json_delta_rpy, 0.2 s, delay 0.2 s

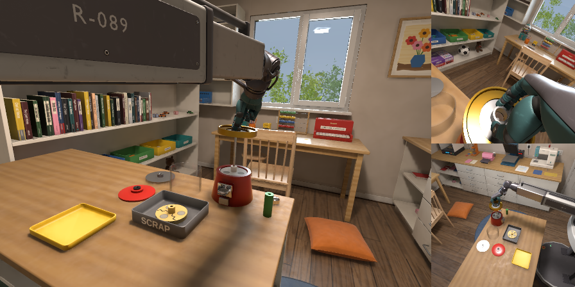R 812 -84 262, -3 28 -96, 99 13 1, 25, tips 15 26 121, 24 65 123, 7 67 122, -8 29 64, -17 31 57. Base. Camera 82 -237 380, 93 28 -24, 30 -95 4

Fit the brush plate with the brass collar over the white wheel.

{"arm": {"position": {"x": -0.1, "y": 0.5, "z": -2.7}, "grip": 0.11}}
